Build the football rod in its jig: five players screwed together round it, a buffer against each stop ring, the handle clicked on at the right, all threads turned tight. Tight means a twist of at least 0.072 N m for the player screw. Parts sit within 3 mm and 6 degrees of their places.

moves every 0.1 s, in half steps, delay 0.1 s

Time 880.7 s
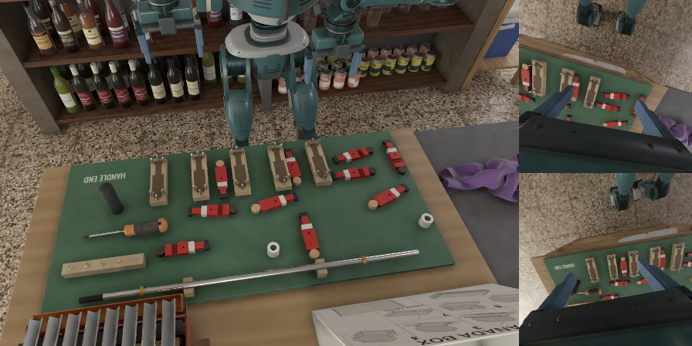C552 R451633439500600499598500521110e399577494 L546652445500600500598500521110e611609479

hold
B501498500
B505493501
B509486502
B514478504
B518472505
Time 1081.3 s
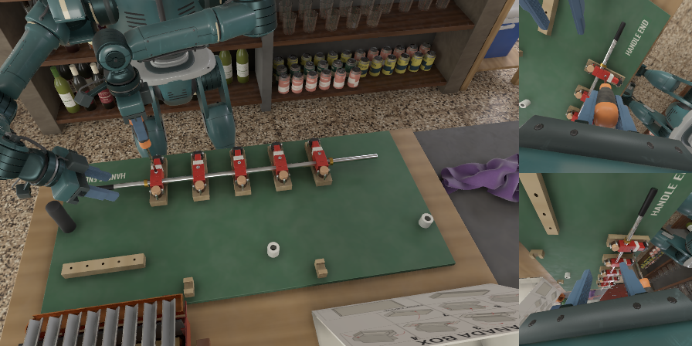C552 R419669370554579529452500588050e346648411 L433657402501600500472500596029e498604437

L500504500500574500500
hold
L500504500500508502500
hold
L500504500
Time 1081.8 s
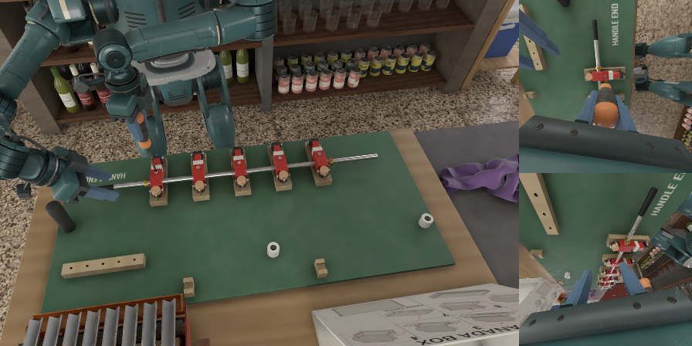C552 R419669370554579529452500588050e346648411 L433657402500600500514500599029e499606437

L500502500500500500500
L500494500500488500500
L500484500502474502500
L501474496505468507500
L502474490508464512500
L502490480514446523500
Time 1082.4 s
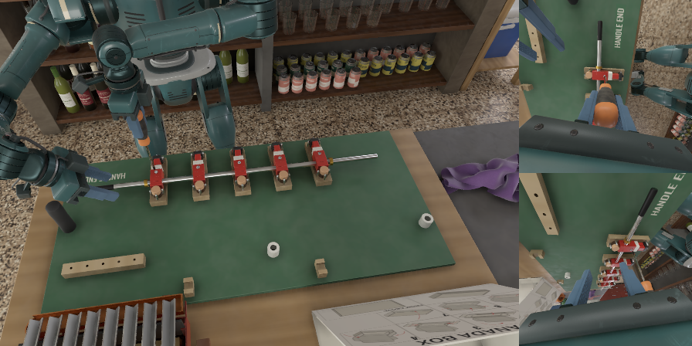C552 R419669370554579529452500588050e346648411 L433655402498600501499499600029e499605437

L502510470520428536500e542530502
L503522462526414544500
L504522458528406546500
L502520456528406546500
L505520454526406548500
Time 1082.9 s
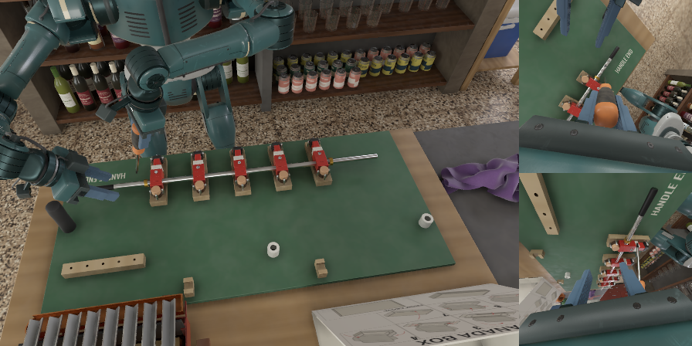C552 R419669370554579529452500588050e346648411 L433657394464593508443472577029e510613438

L507520450528404546500
R504498501500500500503 L510520449528404546500
R516482499 L510518449526408546500
R533466496 L511518451524412543500
R542456494 L509512461522430537500
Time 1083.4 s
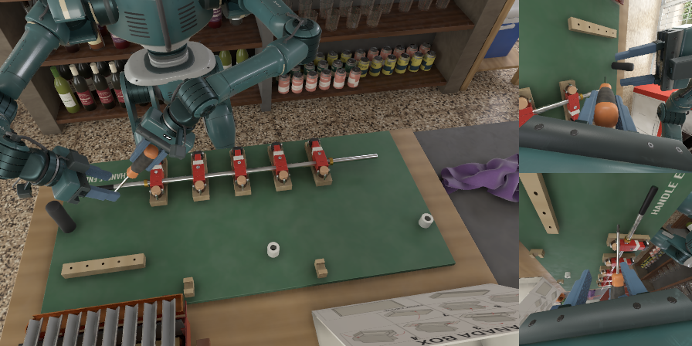C552 R420667370554579529453500588053e347647411 L435662381432571481427432505029e525625444

R540460495 L507508473516450525500e518492512
R525474499 L503504484508474514500
L501500494
hold
hold
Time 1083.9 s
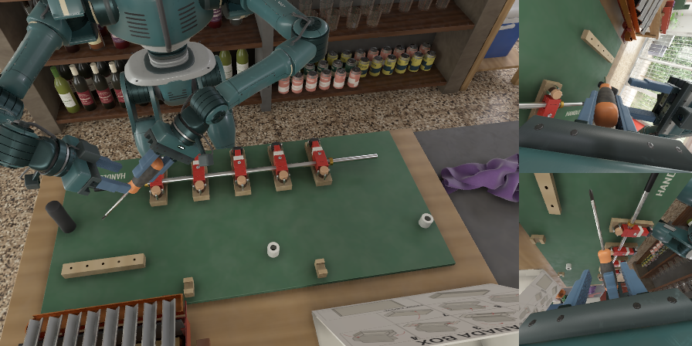C552 R428660369554579529452500588053e354644407 L437664374430560462447420471029e530626447

hold
R509510506502502502500
R518522512502504502500
R524530515502504502500
R522532514502502502500
R522530512
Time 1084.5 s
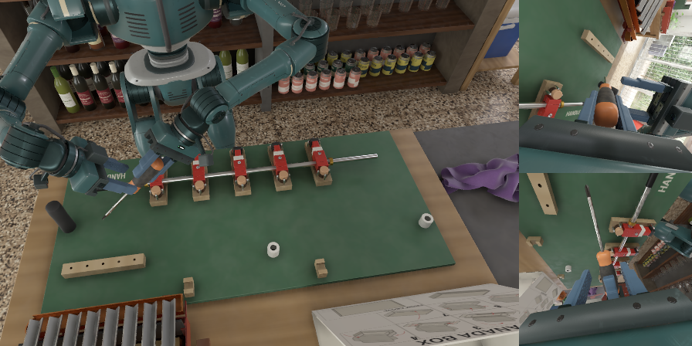C552 R431663371553580528454499589053e354646407 L437664374430561462447420471029e530626447

R519526510
R511516506
R502506502500500500460
R500500500500500500460
R498498500500500500460
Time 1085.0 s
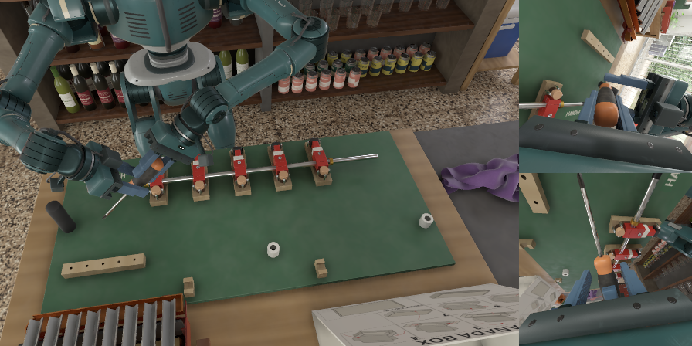C552 R434669373553580529455498589048e356648408 L437664374430561462447420471029e530626447

R500498500500500500461
hold
hold
L500500502500498500521
hold
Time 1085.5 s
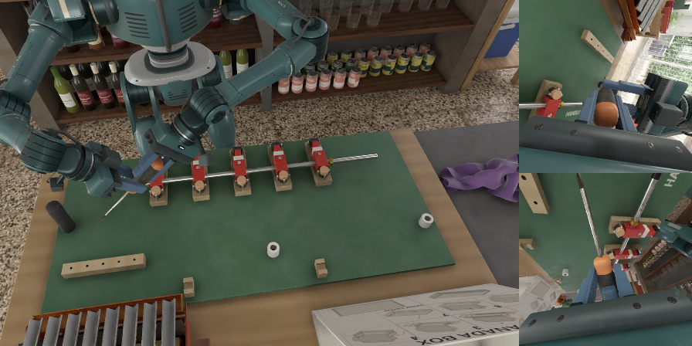C552 R434669373552580529454498589030e356648408 L437664374430561462447420471029e530626447

hold
hold
hold
hold
L502500500
L513490507
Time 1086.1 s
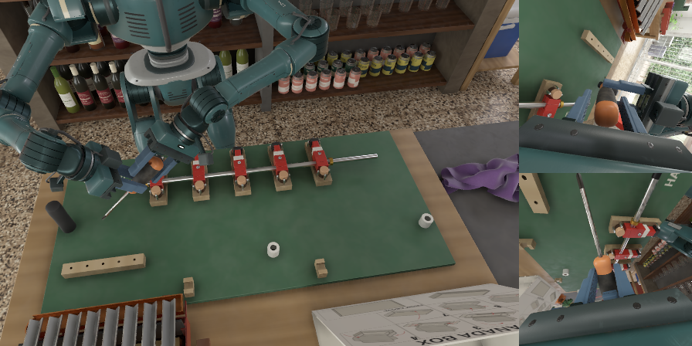C552 R434668373553580529455498589030e356648408 L437664375431561461447420471050e530625447

L526478513
L535470519
R498502500498502502500 L537468521
R495520493496506509500 L537464521
R490540486492510519500 L539464522
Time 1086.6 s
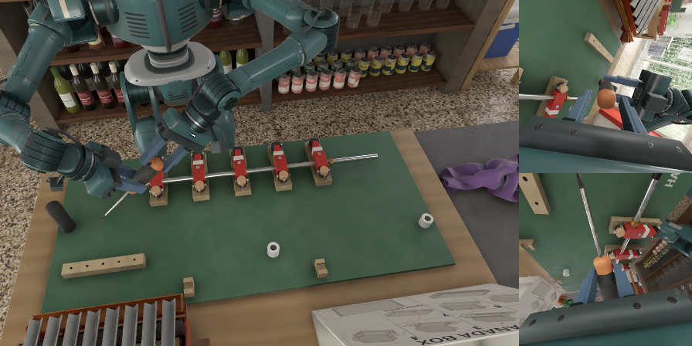C552 R434669373552581527455498590030e355648408 L444658379431560461447420471050e536623451

R484570477487518534500 L539470522502500498500
R475594471483526546500 L541476518503500496500
R469606468482530554500 L558496517508500487500
R469602468480528551500 L580520517515498476500
R477578473484522542500 L605536518520496467500
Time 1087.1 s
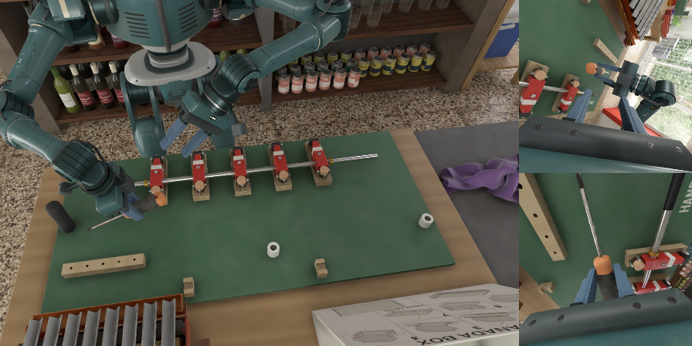C552 R429688367527596511473496596030e357649407 L455652383433564462444423469050e543619458

R483552483489516528500 L622542521525496462500
R492526490493508515500 L632544525526496458500
L636544526527496456500e511472518
R500500500500500500500 L636542526527496456500e506470513
L636542526527496456500
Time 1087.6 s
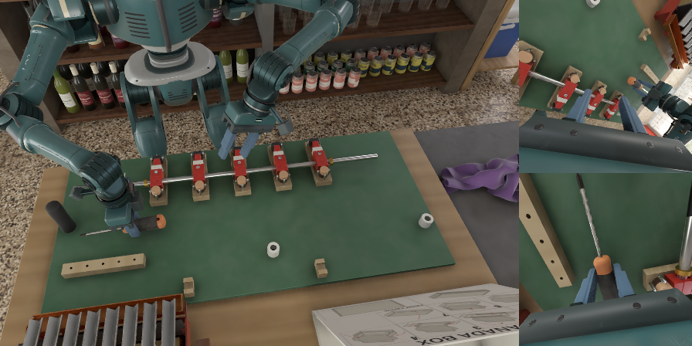C552 R425700363505600501485500599030e362650407 L489664390464591479423458452050e548614465

L634540525527496456500
L628538524526496458500
L600528519520496467500
L571520513513498476500
L535510507507498485500
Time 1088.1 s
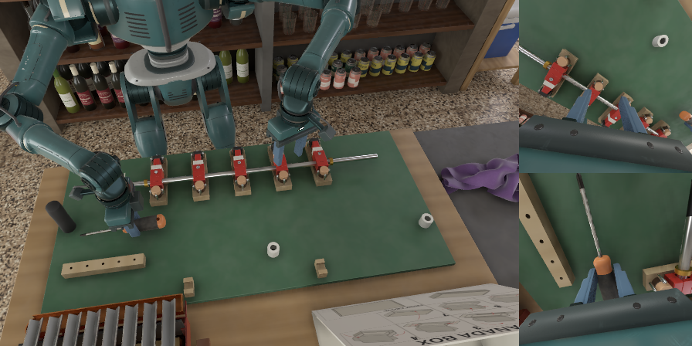C552 R425700363506600501485500599030e362650407 L520672396496600498417495444050e549610466

hold
L500500498
hold
L500500500
hold
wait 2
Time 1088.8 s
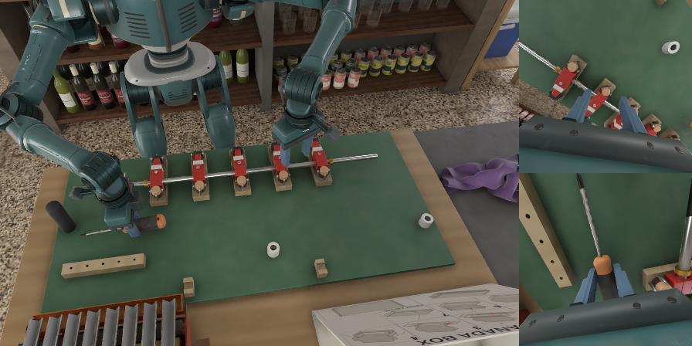C552 R425700363506600501485500599030e362650407 L523673396500600501417501444050e548610466

R500508502
R500518502
R500524502502502502500
R500522502
R500512502
R500504502500500500516
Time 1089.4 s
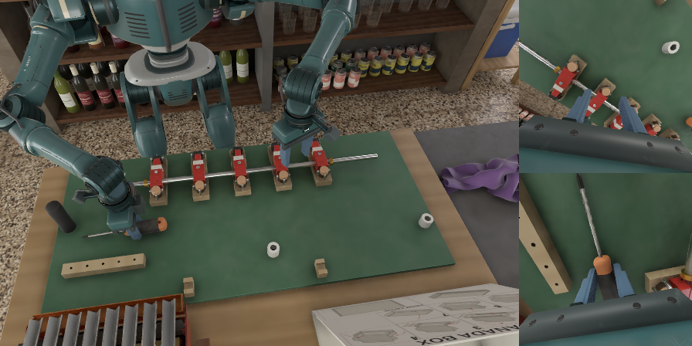C552 R425705363505600502486499599030e363652407 L523673396500600500417500444050e548610466

hold
hold
hold
R500498500
R500486500
